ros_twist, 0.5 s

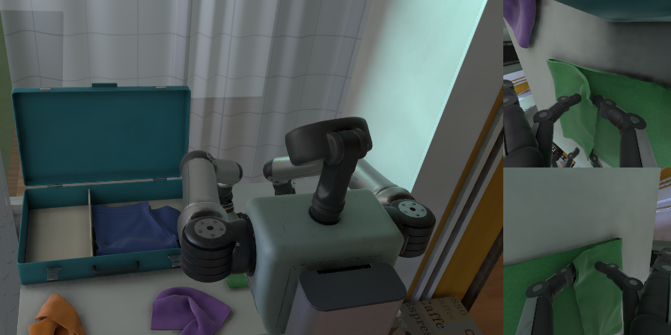R 491 -185 33, -53 -11 -84, -85 3 53, 22, tips 0 -21 145, 23 102 130, 0 19 146, -23 98 133. L 496 25 39, -52 -15 -84, 85 -3 -52, 17, tips 0 18 145, 23 -103 129, 0 -16 147, -23 -102 129. Base. Camera -677 455 1320, 75 -29 -59, -26 -96 13

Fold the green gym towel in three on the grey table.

right_twist: {linear: {x: 0.091, y: 0.000, z: 0.059}, angular: {x: 0.01, y: -0.46, z: 0.03}}
right_gripper: {position: 0.045}
right_thumb: {thumb_x: 0.000, thumb_y: -0.016, thumb_z: 0.000}
right_index: {index_x: 0.000, index_y: 0.000, index_z: 0.000}
right_middle: {middle_x: 0.000, middle_y: 0.017, middle_z: 0.000}
right_ring: {ring_x: 0.000, ring_y: -0.002, ring_z: 0.002}
left_twist: {linear: {x: 0.091, y: -0.001, z: 0.060}, angular: {x: 0.01, y: -0.46, z: 0.03}}
left_gripper: {position: 0.044}
left_thumb: {thumb_x: 0.000, thumb_y: 0.022, thumb_z: 0.000}
left_index: {index_x: 0.000, index_y: 0.000, index_z: 0.000}
left_middle: {middle_x: 0.000, middle_y: -0.023, middle_z: 0.000}
left_ring: {ring_x: 0.000, ring_y: 0.000, ring_z: 0.000}
cmd_vel: {linear: {x: 0.000, y: 0.000}, angular: {z: 0.000}}
